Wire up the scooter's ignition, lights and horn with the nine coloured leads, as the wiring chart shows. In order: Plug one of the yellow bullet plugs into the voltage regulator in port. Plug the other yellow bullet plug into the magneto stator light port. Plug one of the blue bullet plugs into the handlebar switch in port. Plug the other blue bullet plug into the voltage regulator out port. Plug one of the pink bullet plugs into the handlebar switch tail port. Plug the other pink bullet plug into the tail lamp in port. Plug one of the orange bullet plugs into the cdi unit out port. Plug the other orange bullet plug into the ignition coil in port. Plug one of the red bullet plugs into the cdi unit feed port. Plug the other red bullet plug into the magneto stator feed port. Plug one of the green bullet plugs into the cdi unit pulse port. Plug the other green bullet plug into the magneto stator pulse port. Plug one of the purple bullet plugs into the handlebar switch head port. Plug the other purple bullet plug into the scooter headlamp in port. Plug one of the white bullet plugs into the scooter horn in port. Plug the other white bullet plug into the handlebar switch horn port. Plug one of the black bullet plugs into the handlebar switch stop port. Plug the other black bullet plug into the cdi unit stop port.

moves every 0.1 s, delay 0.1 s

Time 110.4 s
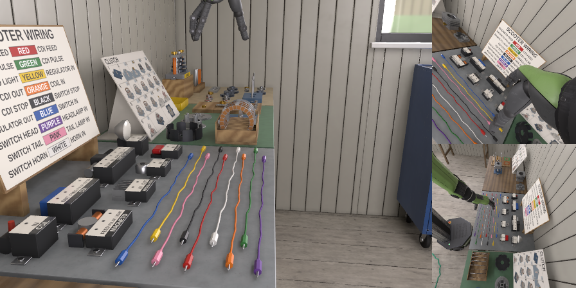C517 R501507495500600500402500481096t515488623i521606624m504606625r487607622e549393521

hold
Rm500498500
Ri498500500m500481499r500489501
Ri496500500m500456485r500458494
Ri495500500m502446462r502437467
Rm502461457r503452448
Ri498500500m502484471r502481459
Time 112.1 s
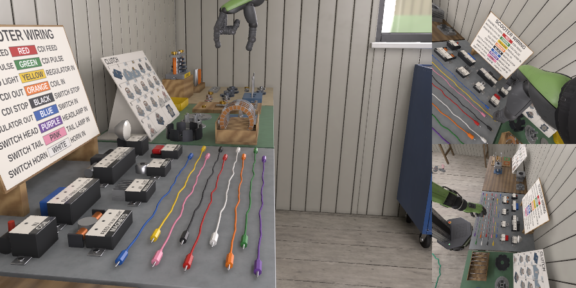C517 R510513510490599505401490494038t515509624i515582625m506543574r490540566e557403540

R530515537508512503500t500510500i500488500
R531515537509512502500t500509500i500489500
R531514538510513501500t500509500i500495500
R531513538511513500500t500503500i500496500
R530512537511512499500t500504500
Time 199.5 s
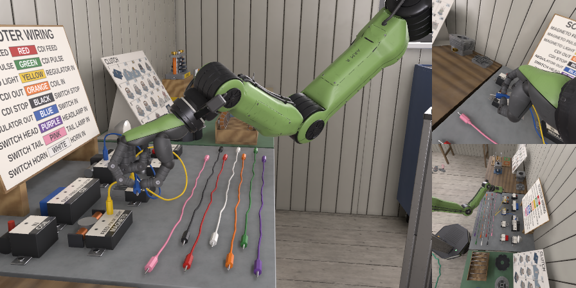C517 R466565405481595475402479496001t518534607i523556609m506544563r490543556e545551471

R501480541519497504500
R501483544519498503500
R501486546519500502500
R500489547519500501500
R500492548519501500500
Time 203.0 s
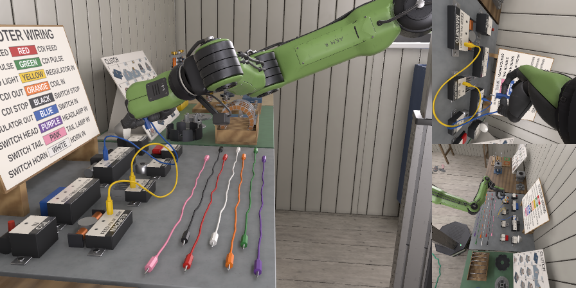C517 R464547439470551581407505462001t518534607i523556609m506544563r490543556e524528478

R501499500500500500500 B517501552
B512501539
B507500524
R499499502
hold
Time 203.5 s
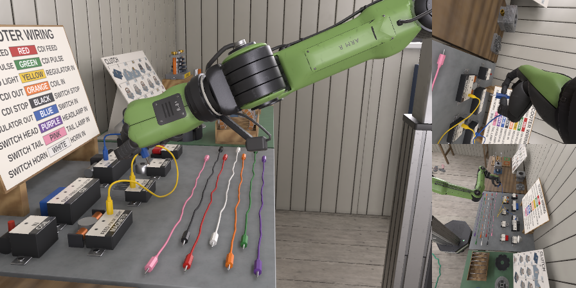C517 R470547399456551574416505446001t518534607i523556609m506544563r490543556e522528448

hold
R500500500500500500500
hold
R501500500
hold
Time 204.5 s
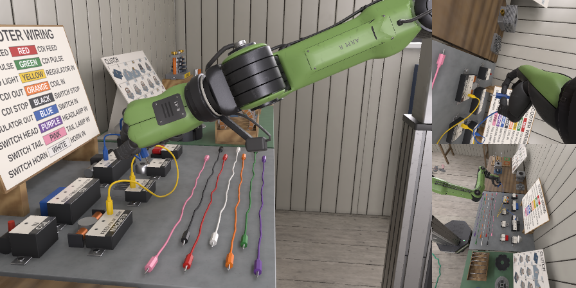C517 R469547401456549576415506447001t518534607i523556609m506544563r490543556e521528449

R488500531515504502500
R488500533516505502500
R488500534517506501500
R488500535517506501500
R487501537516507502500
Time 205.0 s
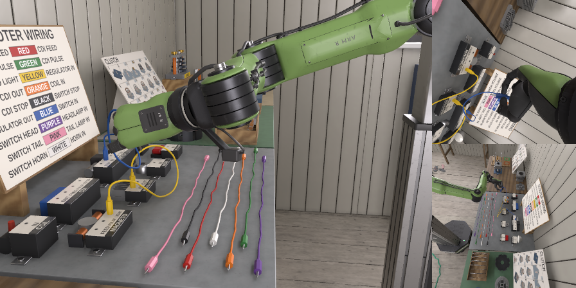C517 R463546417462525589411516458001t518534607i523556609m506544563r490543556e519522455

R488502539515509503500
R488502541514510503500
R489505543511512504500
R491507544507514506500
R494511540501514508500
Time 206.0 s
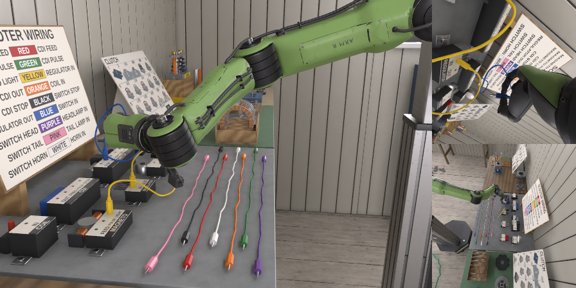C517 R455554456500504600400501500001t518534607i523556609m506544563r490543556e520521461

R500517507488506512500
R500516505489505512500
R500517504490503511500
R500519503491502509500
R500522502493498506500
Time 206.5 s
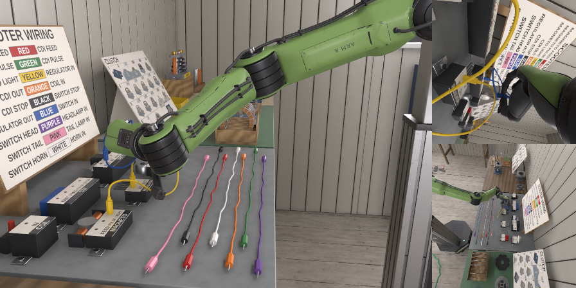C517 R455563460507526596403481513001t518534607i523556609m506544563r490543556e521526460

R501524501495495503500
R501521501497494501500
R500516501498494500500
R500509500
hold
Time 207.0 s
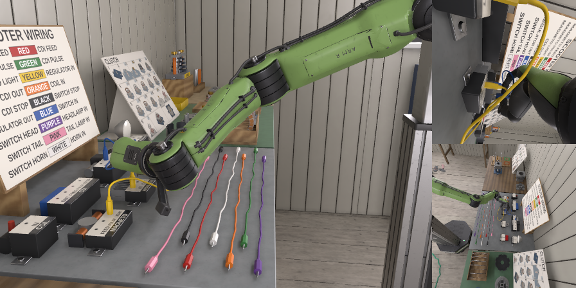C517 R455575461499534594403477508001t517534607i523556609m506544563r490543556e523530463

hold
R500500500
hold
R500503500500496501500
R501505500501493501500
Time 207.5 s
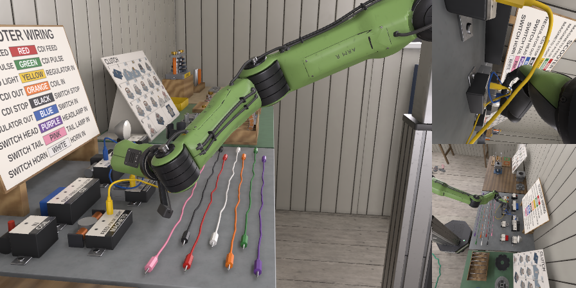C517 R455576460498535594403477506001t517534607i523556609m506544563r490543556e524530463

R501505500501493501500
R501504500500495500500
R500503500
R500502500500499500500
hold
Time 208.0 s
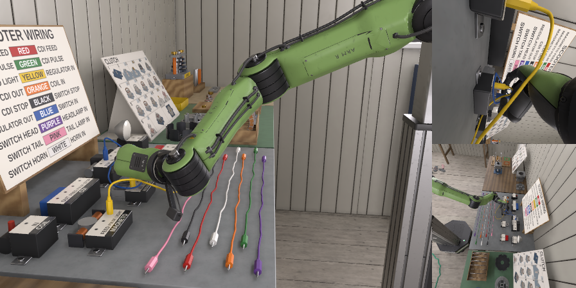C517 R455578460489534593403476497001t517534607i523556609m506544563r490543556e524529466

hold
R500502500500499500500t502512494i498489493m500501500r500501500
R500504500500497500500t502512493i498488492
R500506501500495500500t502513493
R499506501500495500500i501487492
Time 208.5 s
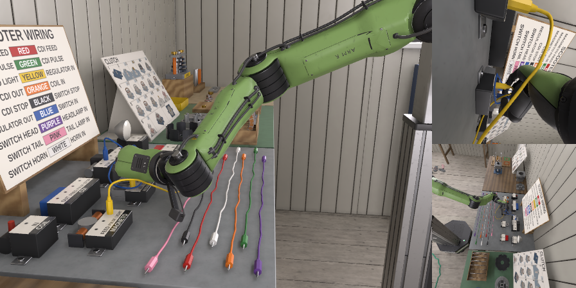C517 R455578460486534593403475494001t516534607i520556609m506545563r490543556e524528467

R499504501500498499500
R499501501500502499500
hold
hold
hold
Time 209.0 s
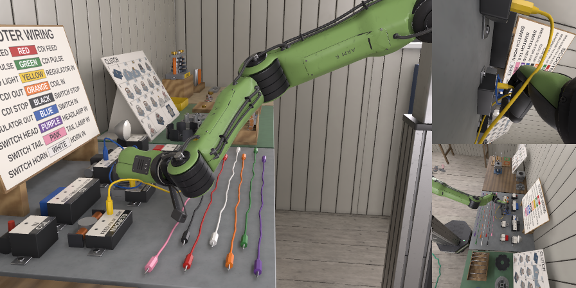C517 R455579460485534593403476493001t514534606i518556609m506545563r490543556e524528467

hold
Rt504509495i502491494m500500502r500499502
Rt503502498i500500497m500497505r500497506
Rt503497500i499506498m500499507r500498506
Rt503496501i499507499m500499509r500498507
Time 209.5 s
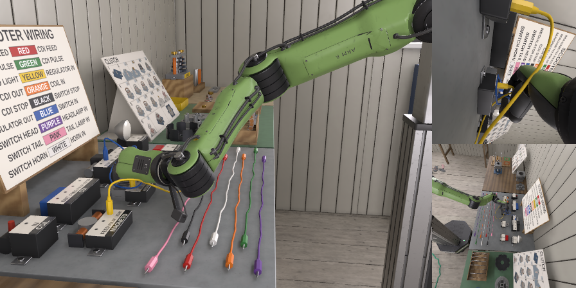C517 R455579460484535593403476493001t515534606i518557608m506543566r490541560e524528467

Rt502496501i499506500m500501508r500499505
Ri500502500m500500506
Rm500501504
Ri500499500
R500500501500500500500
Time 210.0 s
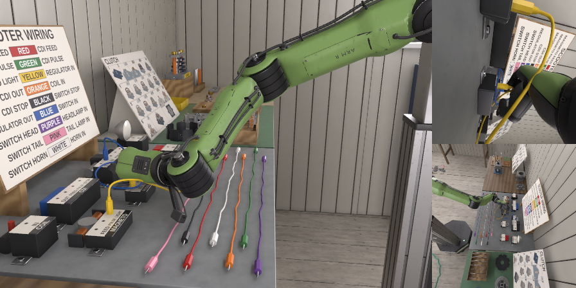C517 R455579460484534593403476493008t518530607i518564607m506543576r490540566e524528467

R500500501
hold
Rm499500500
hold
Rm500500499
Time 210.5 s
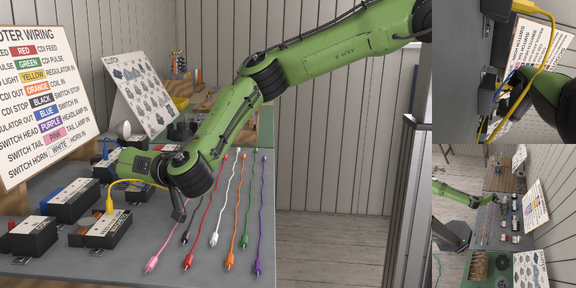C517 R455579460484534593403476493008t518530607i518563607m506544576r490540566e524528468

hold
hold
Rm500500499
hold
hold
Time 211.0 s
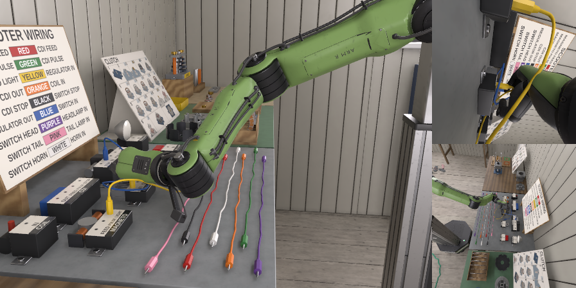C517 R455579460484534593403476493008t518530607i518563607m506544574r490540566e524528468

hold
hold
R501494495501500500500
R502486490501501501500
R501475490503503502500
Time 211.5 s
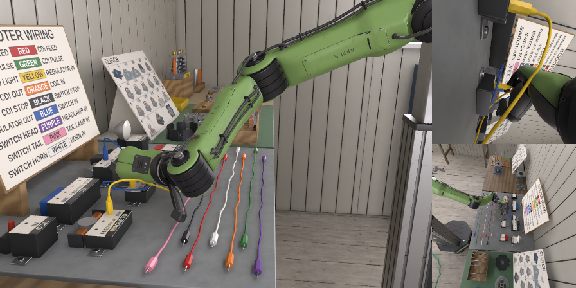C517 R455578459484534593403476493008t518530607i518563607m506544574r490540566e524528467

R501465493506506503500
R501457494509507502500
R501456492510506499500
R503469483508500493500
R505484473505493489500
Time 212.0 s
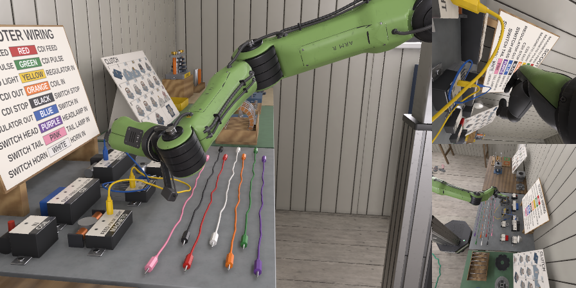C517 R455558454493521597403475498008t518530607i518563607m506544574r490540566e520521463

R506493468503490487500
R507496466502489486500
R508499465501488486500
R509500464500487487500
R510500463499487487500
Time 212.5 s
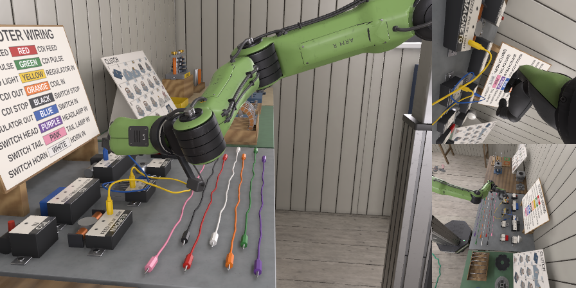C517 R459555436478520595402500478008t518530607i518563607m506544574r490540566e520521460

R511502463499488487500
R511504464499488487500
R512505464498487488500
R512507463498487488500
R513509464498487488500
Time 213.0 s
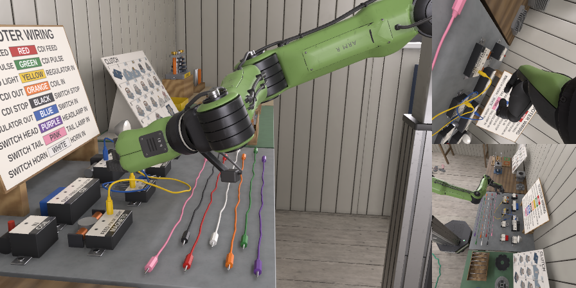C517 R464557416462530588413521455008t518530607i518563607m506544574r490540566e521527456

R513510464498487489500
R513510464498487489500
R512510467499488490500
R511510471499489492500
R509508476499491494500
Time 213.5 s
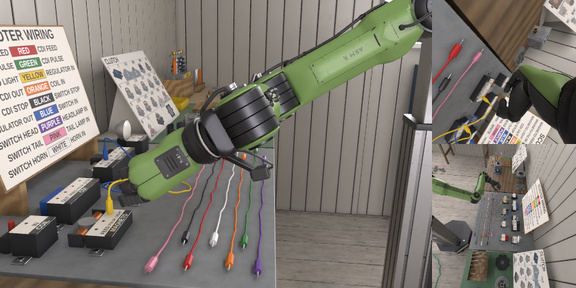C517 R470563398450540577431536437008t518530607i518563607m506544574r490540566e526537447

R507506480499493495500
R504503489499496497500
R502501496
hold
hold
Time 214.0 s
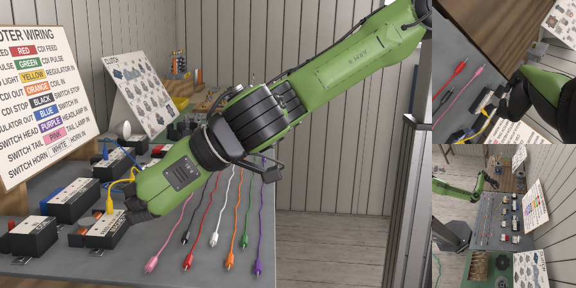C517 R473565391446544572439539431008t518530607i518563607m506544574r490540566e528541443

R500500500i500500501
Rt500498504i499504506
Rt500487513i497517515
Rt501474517i497532516
Rt498465511i499535507
Rt499472503
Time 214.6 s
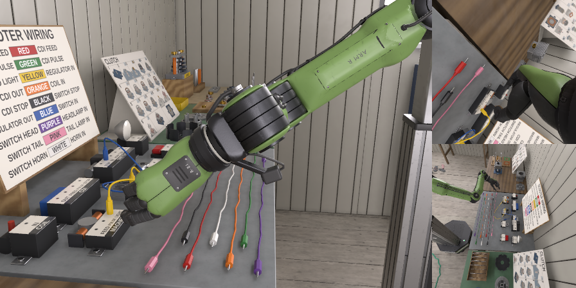C517 R473565391446544572439539431042t519510623i514591626m506544574r490540566e528541443

Rt497485498
hold
Rt498498499
hold
Rt500499500
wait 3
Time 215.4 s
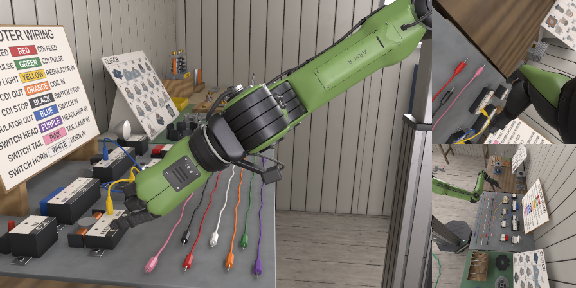C517 R473565391446544572439539431072t515487623i515605624m506544574r490540566e528541443

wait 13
R500497500
R500492500e500492500
R500485500e500484500
R501479501e500479501
R501475501e500477500
R500472500e499476499
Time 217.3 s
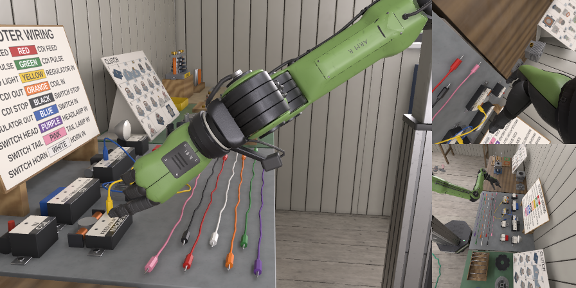C517 R473559391446544572439539431072t515487623i515605624m506544574r490540566e528535443

R500473500e499476499
R500475500e499477500
R500477501e500478500
R500477501e500478500
R501477501e500478500
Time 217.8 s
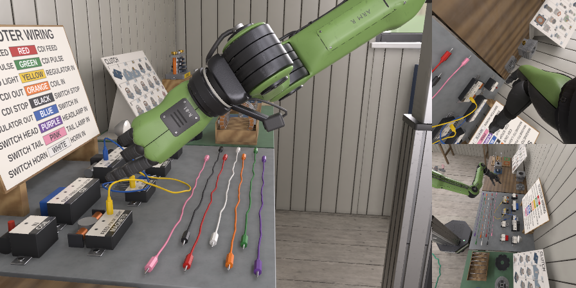C517 R473545391446544572439539431072t515487623i515605624m506544574r490540566e528522442

R501477500e500478500
R500477500e500478500
R500477500e500478500
R500478501e500478500
R500482501e501479501
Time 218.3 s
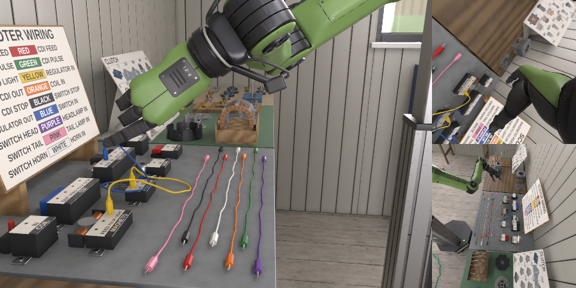C517 R473533390446544572439539431072t515487623i515605624m506544574r490540566e528509442

R500488501e501486501
hold
hold
hold
hold
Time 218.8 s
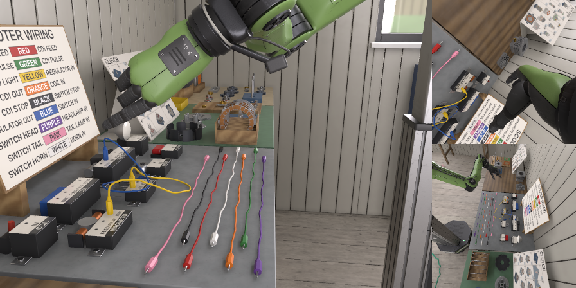C517 R473528391446544572439539431072t515487623i515605624m506544574r490540566e529503443

hold
hold
hold
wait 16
B501500495
B504500485
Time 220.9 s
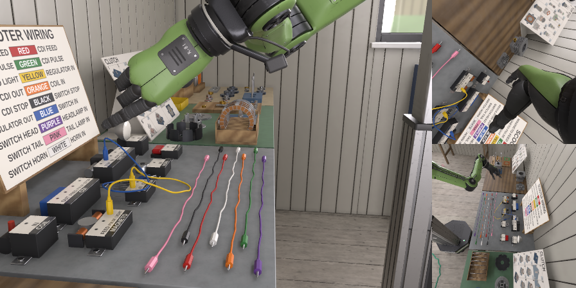C517 R473528391446544572439539431072t515487623i515605624m506544574r490540566e528503443

B507500473
R500500500500500500500 B510500462
B513499452
R499500501 B516499443
B518499436
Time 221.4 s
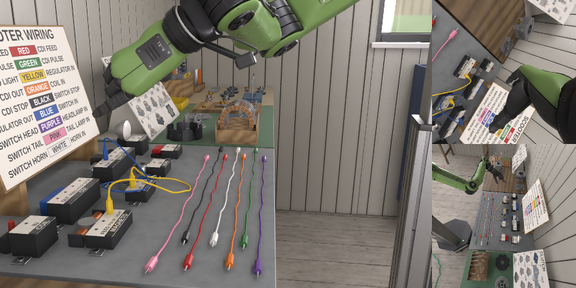C517 R464528410456544578430539440072t515487623i515605624m506544574r490540566e526503452

B519499431
B520499425
R500500501500500500500 B521499422
B521498421
B521498422
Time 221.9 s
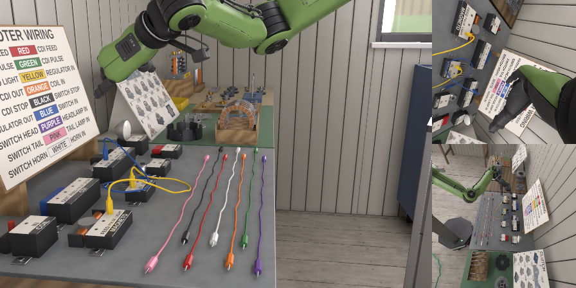C517 R454528450479544587416539461072t515487623i515605624m506544574r490540566e526503473

B520498426
B519499431
B517499436
R501499499 B515499443
B512499451
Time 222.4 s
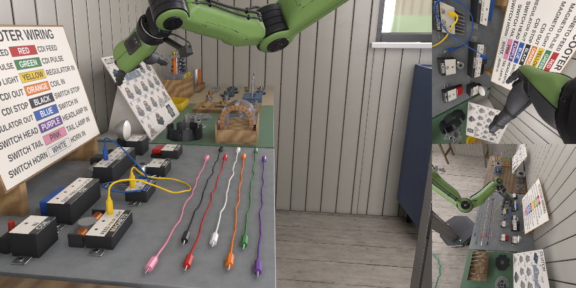C517 R455528490503544590409539484072t515487623i515605624m506544574r490540566e531503495

B509499462
B507499473
R501499499 B504499485
R500499498
hold
